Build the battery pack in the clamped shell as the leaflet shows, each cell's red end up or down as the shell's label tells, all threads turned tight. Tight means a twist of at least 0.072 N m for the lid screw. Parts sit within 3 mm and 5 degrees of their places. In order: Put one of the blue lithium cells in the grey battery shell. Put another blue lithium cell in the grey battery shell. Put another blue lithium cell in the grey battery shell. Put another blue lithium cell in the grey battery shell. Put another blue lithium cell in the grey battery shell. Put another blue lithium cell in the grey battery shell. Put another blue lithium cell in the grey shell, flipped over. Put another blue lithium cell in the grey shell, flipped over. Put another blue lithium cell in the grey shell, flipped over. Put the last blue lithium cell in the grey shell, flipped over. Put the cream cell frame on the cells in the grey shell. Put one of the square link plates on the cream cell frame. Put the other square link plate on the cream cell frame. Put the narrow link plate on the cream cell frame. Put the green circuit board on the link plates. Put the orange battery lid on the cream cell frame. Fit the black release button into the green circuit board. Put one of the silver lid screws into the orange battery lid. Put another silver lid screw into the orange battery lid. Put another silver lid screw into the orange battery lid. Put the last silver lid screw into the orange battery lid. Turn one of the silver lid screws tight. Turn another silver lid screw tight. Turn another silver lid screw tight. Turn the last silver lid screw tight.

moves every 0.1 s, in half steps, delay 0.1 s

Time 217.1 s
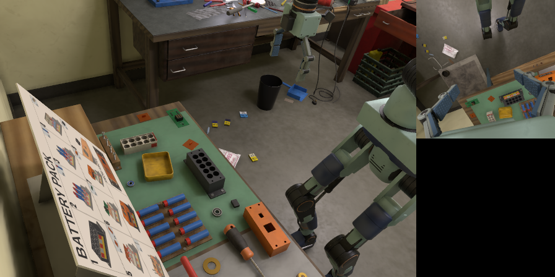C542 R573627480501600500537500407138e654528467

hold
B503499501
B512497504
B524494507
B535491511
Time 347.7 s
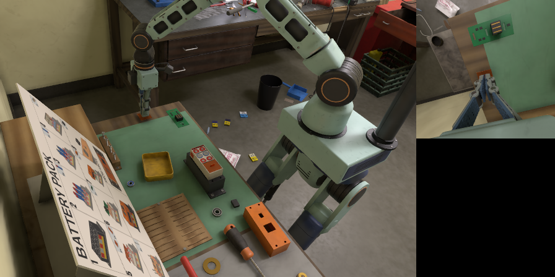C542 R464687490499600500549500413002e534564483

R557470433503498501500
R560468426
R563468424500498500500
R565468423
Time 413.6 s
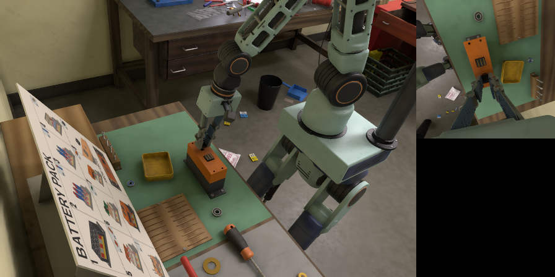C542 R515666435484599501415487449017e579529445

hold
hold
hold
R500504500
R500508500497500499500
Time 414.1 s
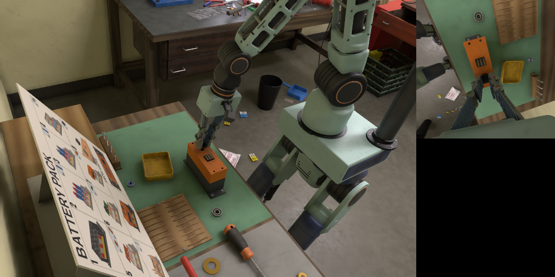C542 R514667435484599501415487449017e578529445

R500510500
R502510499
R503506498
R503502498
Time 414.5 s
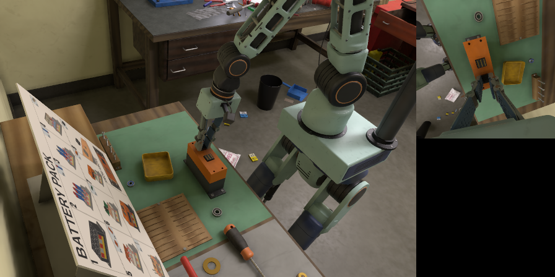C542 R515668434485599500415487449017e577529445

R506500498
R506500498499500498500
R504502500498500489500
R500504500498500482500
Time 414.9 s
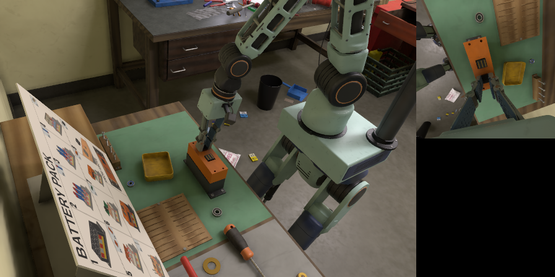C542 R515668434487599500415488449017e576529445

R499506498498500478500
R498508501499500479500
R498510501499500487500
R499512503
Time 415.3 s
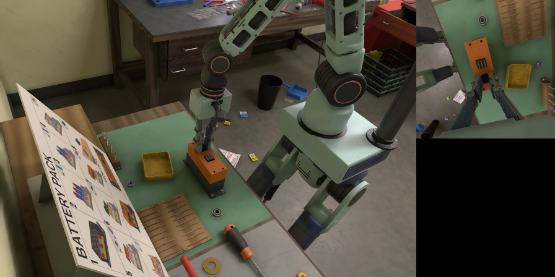C542 R514669434500600498414499449017e569532445

R499512503
R499514503
R499510503
R499504503
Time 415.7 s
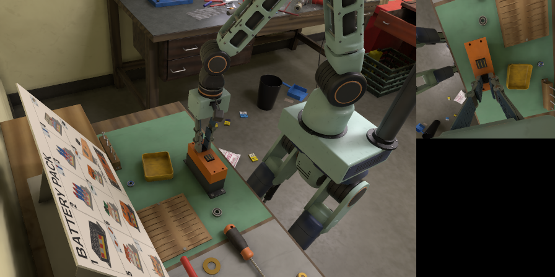C542 R514669434500600498414499449017e568532445

R499500503
R499496503
R500494500
R500496500
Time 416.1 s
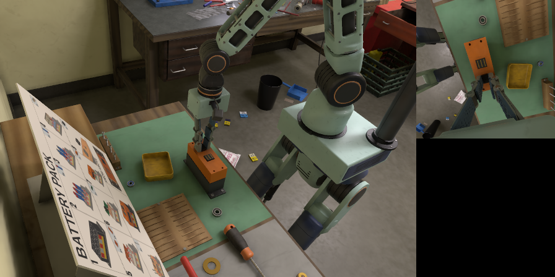C542 R514669434500600498414499449017e569532446

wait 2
R500502500
R500504500
R499504498
R497502499
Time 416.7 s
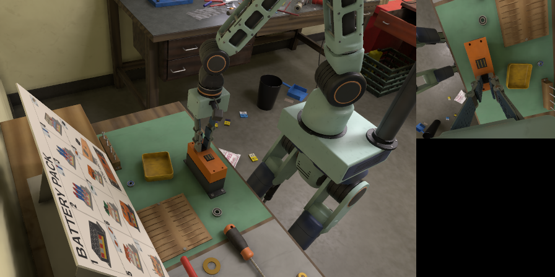C542 R514669434500600498414499449017e569532446

hold
R500502500
hold
hold
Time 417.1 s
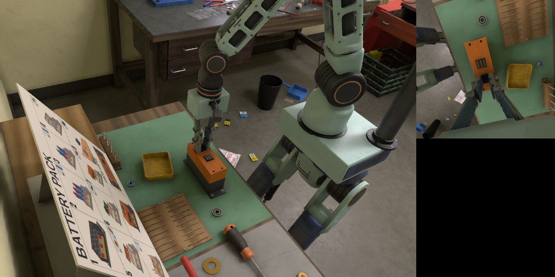C542 R514669434500600498414499449017e568532445

R500502500500500500510
R500502500500500500506
hold
R500502500
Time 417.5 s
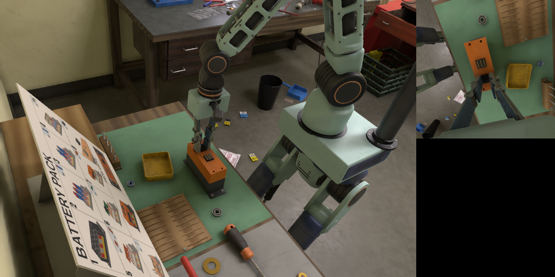C542 R514669434500600499414499449023e569532445

hold
hold
R500490500
R497478499500498500494
R483470499500488500500
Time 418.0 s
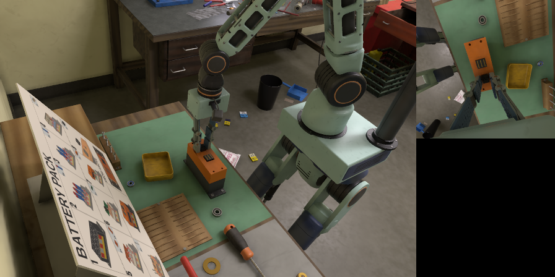C542 R513668434500600499414499449023e570531446

R465472501500476500500
R441488500500458500500
R421508498502444499500e435528510
R407520500502436499500
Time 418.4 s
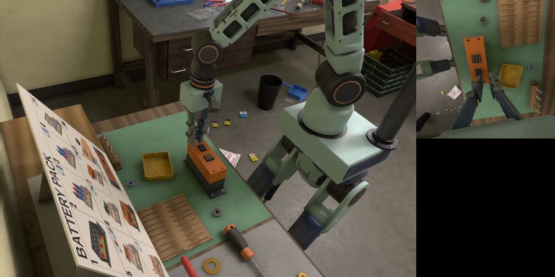C542 R504663434501600499428500430017e563534447

R401522501501430502500
R398522501499428503500
R397522499499428503500
R397522499501428502500
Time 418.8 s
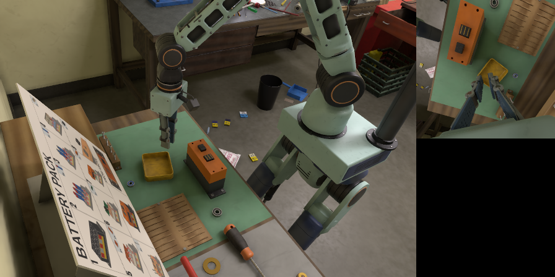C542 R483668434502600499472500404017e546545450

R399520498502428503500
R407520500500432504500
R413518501499436503500
R428514499499448503500
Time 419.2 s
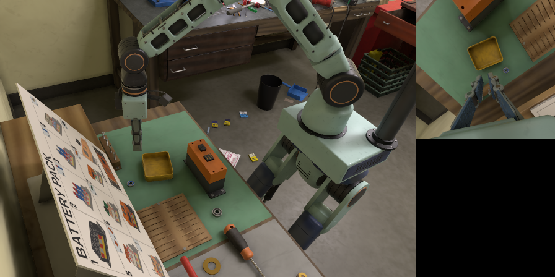C542 R462672433501600500524500403017e531559453

R442512499499460503500
R462508500502474503500
R478504500501484502500
R490500499
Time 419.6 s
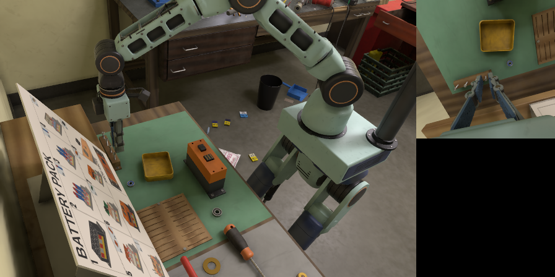C542 R451675433501600501548500412017e526566453

hold
R500502500
hold
hold
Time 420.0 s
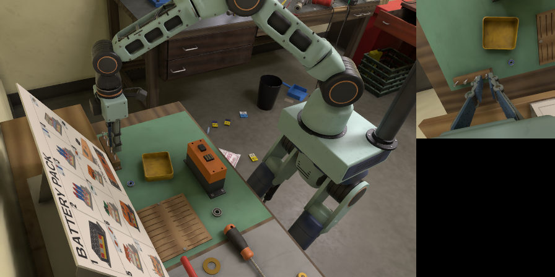C542 R450675433500600501551500414017e526567453

hold
R496510498
R495522496498500501500
R495528496
R499524498
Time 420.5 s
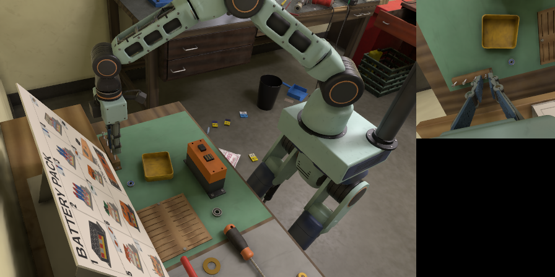C542 R449678432500600500551500414017e524569453

R499516498
hold
hold
R500498500501500502483
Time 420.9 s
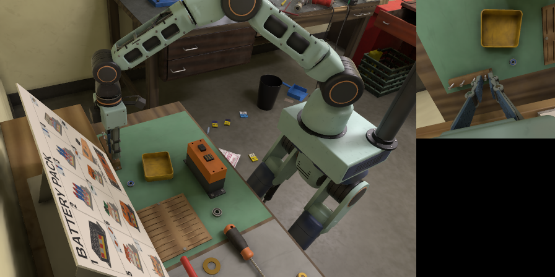C542 R449681432500600500551500414017e524570453

hold
hold
hold
hold
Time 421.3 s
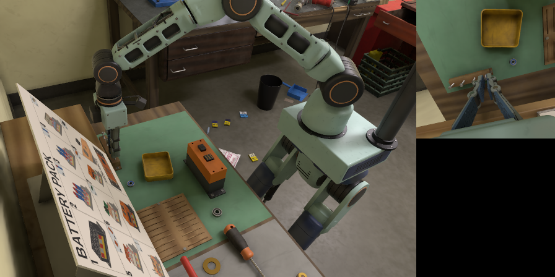C542 R449680432499600500551501414008e524569453

hold
R500488500
R503472501499498498500
R506448501500492500500
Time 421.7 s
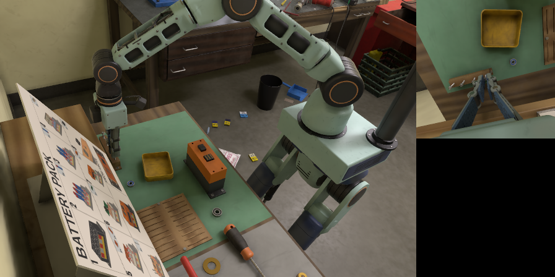C542 R449679432499600500551501414008e525568453

R514436503500484500500
R534450505500460500500e531460526
R553472509499434498500
R569482511500414500500
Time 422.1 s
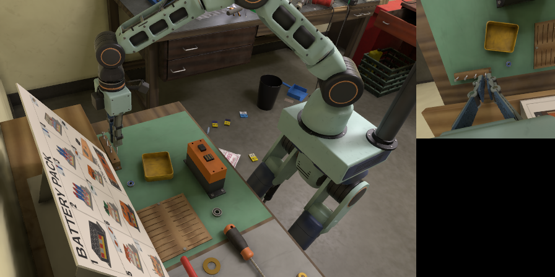C542 R454668433499600500569501428008e532559458

R576482511500406500500
R580482510502402499500
R580482513501400497500
R579482512499402498500
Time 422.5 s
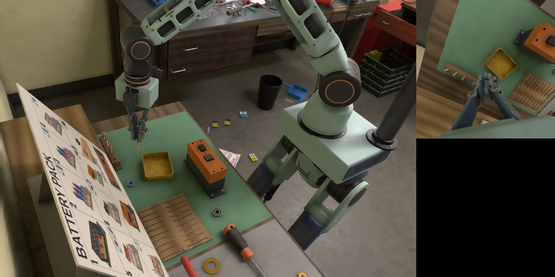C542 R471664436498600500599501490008e543549466

R581482512499400498500e556466543
R581480512500398500500e556470540
R580480513500398500500e559472536
R579482512500402500500e557476530
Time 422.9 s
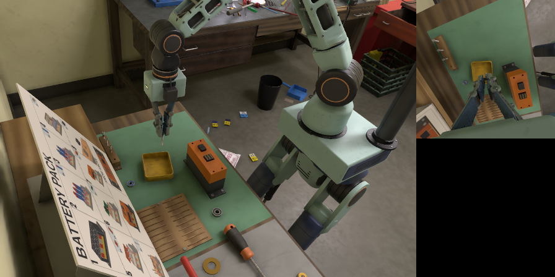C542 R488660439499600499579502561008e556541474

R579482512502402499500
R573484510502408499500
R565486508499418498500
R552488507499434498500
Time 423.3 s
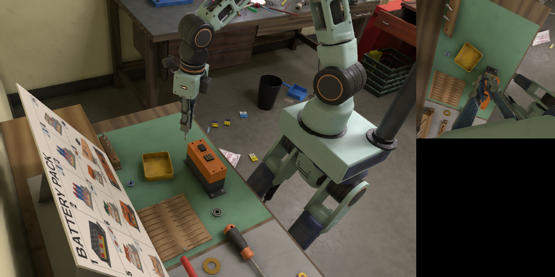C542 R505657441499600499521501598008e569536478

R538490507499450498500
R527494504501466497500
R517496504502480499500
R507498500500490500500
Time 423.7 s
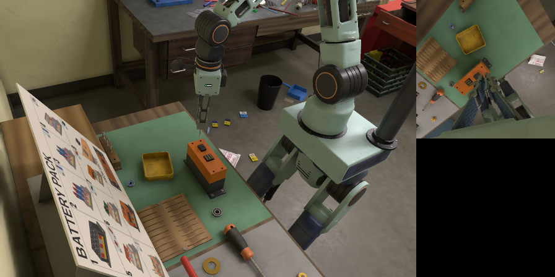C542 R512655443501600499489501599008e574535480

hold
hold
hold
R498504501
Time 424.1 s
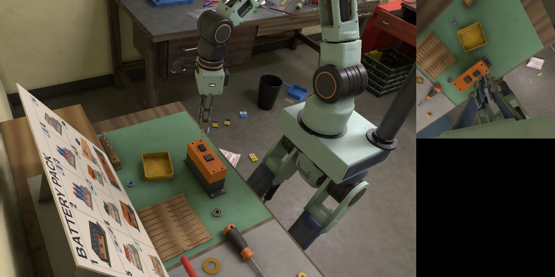C542 R513655443501600499485501599008e575535481

R498510501503500501500
R498512501504500502500
R498512501504500502500
R499510503
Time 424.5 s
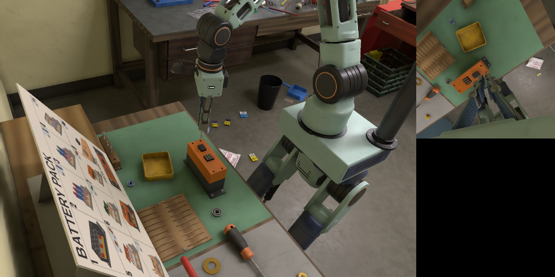C542 R513657443500600501485499599008e573536480

R498508501
R500508500
R500510500
R500510500
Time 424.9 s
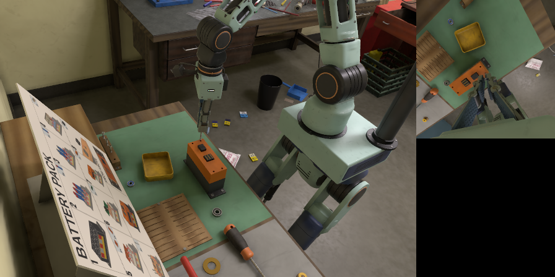C542 R512659443500600501485499599008e572536480

R500508500
hold
R500502500
hold
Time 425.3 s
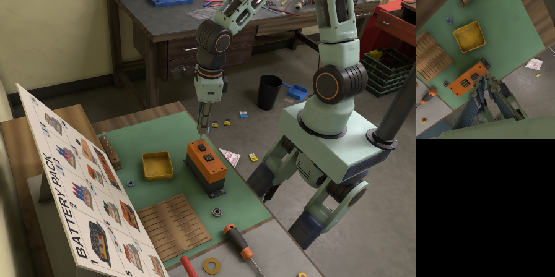C542 R512660443500600501485499599008e571536480

hold
R500502500500494500500
R500506500500488500500
R500514500500476500500
R499520498500466500500
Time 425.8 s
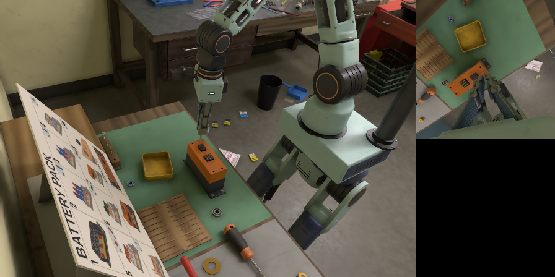C542 R512661443500600501478499598008e569538482

R501522497500458500500e478524533
R502524499501454502500e476530541
R500522500501460502500e482524531
R500518500500470500500e485518517
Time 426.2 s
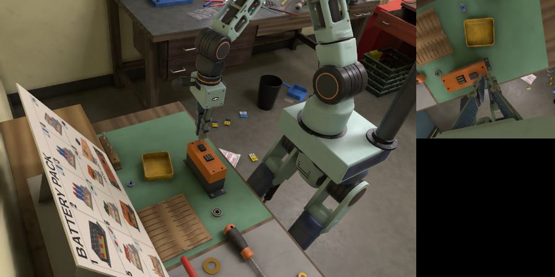C542 R512666443499600501449499586008e564543489

R499516498500484500500
R500516500500494500500
hold
R500502500500508500500
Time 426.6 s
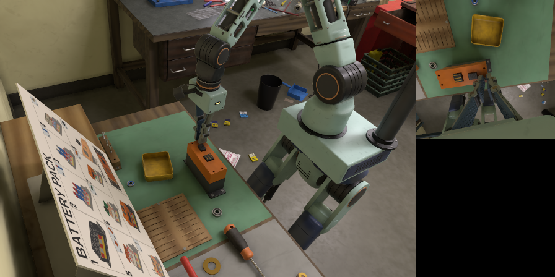C542 R512669443499600501440499580008e562545490

R500502500498548501500
R498502501498588501500
R499502503500608500500
R499502503500614500500
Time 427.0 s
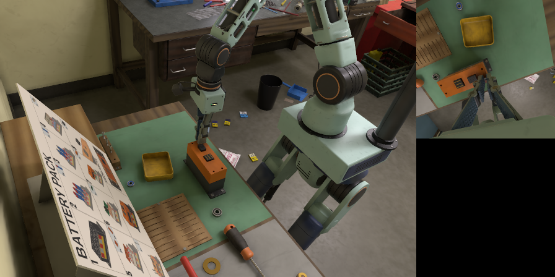C542 R512669443499600500480499598008e564541483

R501502502500614500500
R501502502500614500500
R501502502500614500500
R501502502500614500500
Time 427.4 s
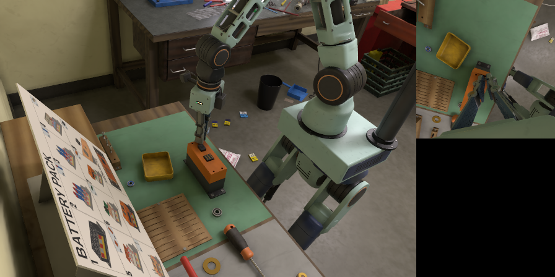C542 R512669443499600501560500580008e566536472

R501502502499610498500
R501502502497610499500
R501502502498612501500e503492472
R503502501500614500500
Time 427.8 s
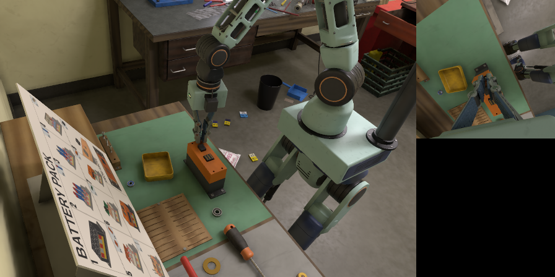C542 R513669443499600500600501509008e567534465

R503502501500614500500
R503502501499612498500
R503502501499612498500
R502502499499612498500
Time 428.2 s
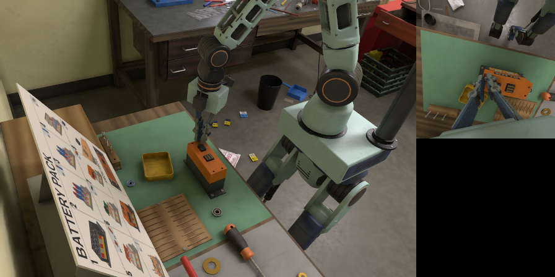C542 R513669443499600501573501432008e568532459

R502502499500614500500
R502502499498612501500e500500486
R500502500498614501500
R500502500497612499500
